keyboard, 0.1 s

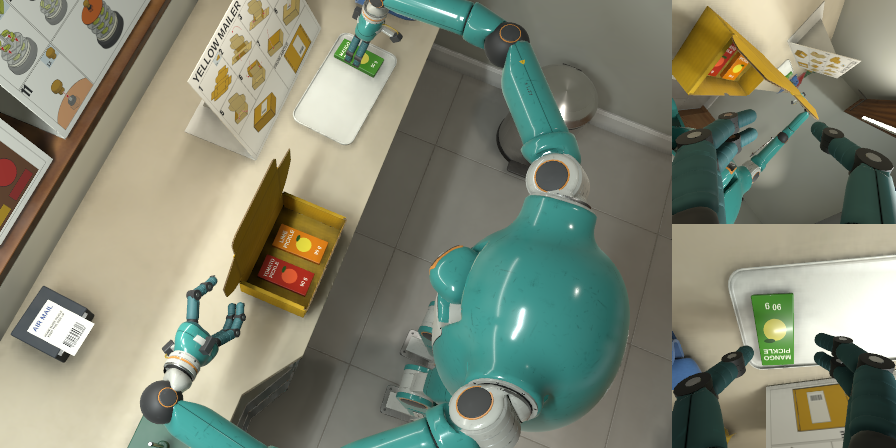R 193 1491 1000, -7 100 3, -47 -1 -88, 67, tips 0 -43 146, 12 42 147, -12 42 147. L -103 1313 312, 37 33 87, -55 -67 49, 60, tips 0 39 145, 12 -38 146, -12 -38 146. Base. Camera 2390, 8 94 33, 100 -9 0

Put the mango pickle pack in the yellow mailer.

R> f1 x1
